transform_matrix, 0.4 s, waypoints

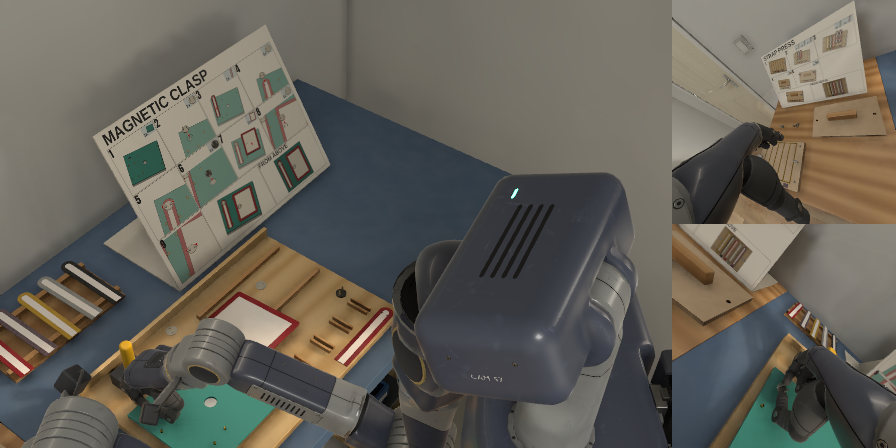R 472 -378 29, 3 -2 -100, 85 -52 4, 4, tips 18 33 106, 18 60 108, 6 44 64, -10 42 57, -22 41 52. L 547 -42 267, 0 0 -100, -100 0 0, 96, tips 15 12 123, 21 -106 124, 4 -106 125, -13 -107 122, -28 -104 102. Base. Camera 206 420 1167, 0 -73 -69, -100 0 0
right matrix: 0.524 0.851 0.030 0.472 0.852 -0.523 -0.019 -0.378 -0.001 0.036 -0.999 0.029; gripper: 0.004; thumb: 0.018 0.033 0.106; index: 0.018 0.060 0.108; middle: 0.006 0.044 0.064; ring: -0.010 0.042 0.057; little: -0.022 0.041 0.052
left matrix: 0.000 -1.000 -0.003 0.547 -1.000 -0.001 0.003 -0.042 -0.003 0.003 -1.000 0.267; gripper: 0.096; thumb: 0.015 0.012 0.123; index: 0.021 -0.106 0.124; middle: 0.004 -0.106 0.125; ring: -0.013 -0.107 0.122; little: -0.028 -0.104 0.102
base: 0.000 0.000 0.000

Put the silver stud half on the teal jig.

right matrix: 0.524 0.851 0.030 0.472 0.852 -0.523 -0.019 -0.381 0.000 0.035 -0.999 0.025; gripper: 0.001; thumb: 0.018 0.035 0.105; index: 0.019 0.056 0.106; middle: 0.006 0.045 0.064; ring: -0.011 0.042 0.057; little: -0.021 0.041 0.052
left matrix: 0.000 -1.000 -0.003 0.547 -1.000 0.000 0.003 -0.042 -0.003 0.003 -1.000 0.268
